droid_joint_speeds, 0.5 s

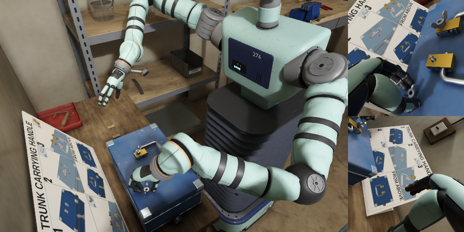R joints 109 90 -117 124 18 -28 85, 543 -262 187, 42 -2 -91, 75 57 33, 81, tips 13 -10 103, 18 86 105, 3 89 105. L joints 61 39 -37 90 79 -82 32, 601 104 123, 0 0 -100, -77 64 0, 23, tips 13 -21 105, 21 -58 106, 6 -57 105. Torso joints 192. Base. Camera 729 442 690, -42 -63 -65, -82 57 -2

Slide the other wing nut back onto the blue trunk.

[0.00, 0.00, 0.00, 0.00, 0.00, 0.00, 0.00, 0.00, 0.000, 0.000, 0.000, 0.000, 0.000, 0.000, 0.000, 0.000, 0.000, 0.00, 0.00, 0.00, 0.00, 0.00, 0.00, 0.00, 1.00, 0.000, -0.020, 0.000, -0.001, 0.024, 0.000, 0.000, 0.019, 0.000, 0.000, 0.000, 0.000, 0.000]
